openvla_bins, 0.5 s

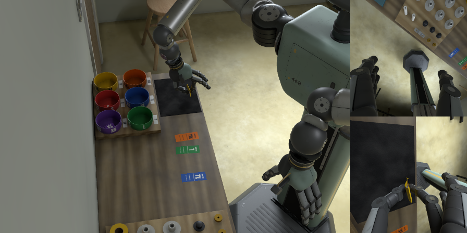R 58 -111 1862, 34 59 73, 92 -35 -15, 0, tips 0 -12 146, 23 78 145, 0 5 148, -23 78 145. L 290 201 1152, 0 67 74, -65 -57 51, 126, tips 0 76 145, 23 -74 147, 0 -74 147, -23 -74 147. Base. Camera 2172, 0 -67 -74

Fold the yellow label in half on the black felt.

114 122 154 130 137 123 0 128 128 128 128 128 128 128 128 128 128 128 128 128 128 128 128 128 128 255 128 128 128 128 128 128 128 128 128 128 128 128 128 128 128
